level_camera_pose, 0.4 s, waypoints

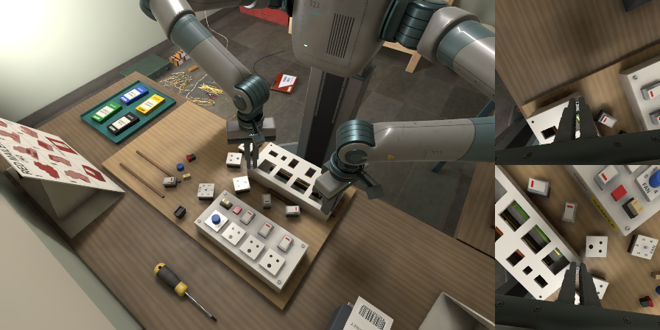R -5 653 515, 0 100 0, -100 0 -8, 8. L 199 652 358, 0 100 0, -81 0 -59, 7. Base. Camera 727, -2 79 62, 100 3 0
R499663379500600500400500492008 L550663339500600500419500441007 B500500500

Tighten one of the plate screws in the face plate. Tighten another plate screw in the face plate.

R499663379500600500444500583000 L550663339500600500409500541000
